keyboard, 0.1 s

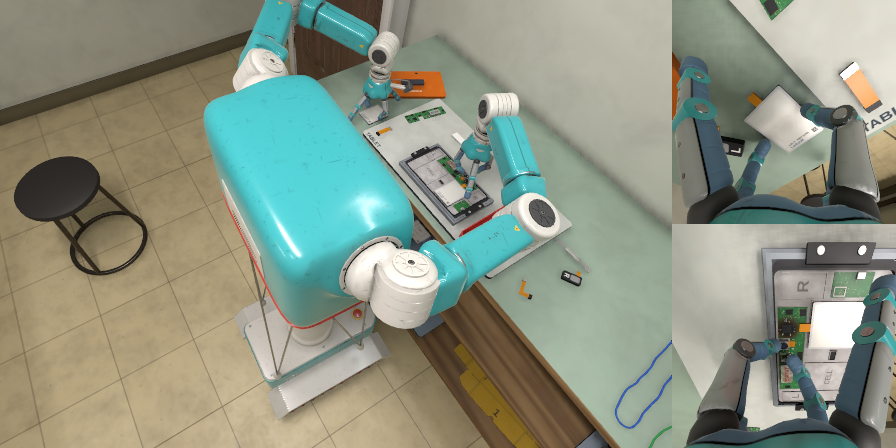R 381 832 682, -1 100 -3, -97 0 24, 14, tips 0 -14 123, 96 0 108, 0 13 123, -93 0 111. L 144 870 946, -1 100 1, 53 1 -85, 51, tips 0 33 123, 91 0 112, 0 -31 123, -92 0 112. Base. Camera 889, 2 85 52, 100 -3 0

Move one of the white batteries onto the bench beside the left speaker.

R> f2 L> r3 z6
